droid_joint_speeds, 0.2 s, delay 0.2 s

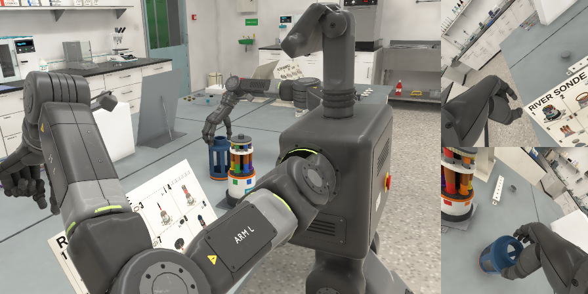R joints 100 53 -99 51 131 -79 -77, 562 -405 158, 0 0 -100, 34 94 0, 77, tips 15 1 125, 21 94 126, 4 92 126, -13 92 122, -28 94 108. L joints 141 89 -101 111 90 -90 22, 383 439 332, 0 0 -100, -100 0 0, 9, tips 15 -30 124, 15 -65 125, 6 -43 74, -10 -40 66, -22 -39 60. Torso joints 262. Base. Camera -161 747 626, 50 -80 -34, -85 -52 -3

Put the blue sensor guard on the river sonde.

[0.00, 0.00, 0.00, 0.00, 0.00, 0.00, 0.00, 0.35, 0.005, 0.077, 0.003, -0.001, -0.029, 0.009, 0.001, -0.017, 0.000, 0.000, 0.000, 0.000, 0.000, 0.000, 0.000, 0.00, 0.00, 0.00, 0.00, 0.00, 0.00, 0.00, 0.90, 0.000, 0.000, 0.000, 0.000, 0.000, 0.000, 0.000, 0.000, 0.000, 0.000, 0.000, 0.000, 0.000, 0.000, 0.000, 0.000, 0.000, 0.000, 0.00]
